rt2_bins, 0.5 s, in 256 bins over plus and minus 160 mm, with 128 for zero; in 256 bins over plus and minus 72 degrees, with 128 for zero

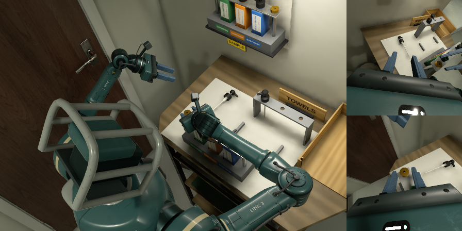R 419 142 197, 27 77 -58, 95 -31 2, 38. L 502 299 230, 55 -56 -61, -66 -75 10, 39. Base. Camera -20 -464 1203, 32 51 -80, 66 -72 -20

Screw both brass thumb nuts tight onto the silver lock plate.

0 119 87 159 90 102 172 166 111 94 129 127 177 173 165 128 128 128
